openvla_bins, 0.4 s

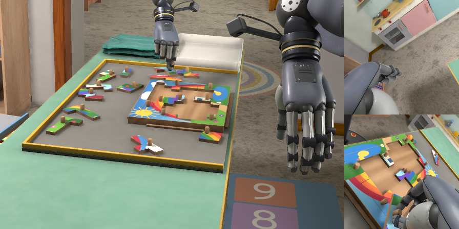R -7 -154 1780, -7 93 37, 20 37 -91, 1, tips 15 36 125, 16 60 125, 6 44 71, -10 41 63, -21 39 56. L 182 52 888, -5 93 37, -2 -37 93, 96, tips 15 12 123, 21 -106 124, 4 -106 125, -13 -107 122, -28 -104 102. Base. Camera 595, 5 -93 -37

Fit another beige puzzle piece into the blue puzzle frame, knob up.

148 138 107 130 72 107 0 128 128 128 128 128 128 128 128 128 128 128 128 128 128 128 128 128 128 128 128 128 255 128 128 128 128 128 128 128 128 128 128 128 128 128 128 128 128 128 128
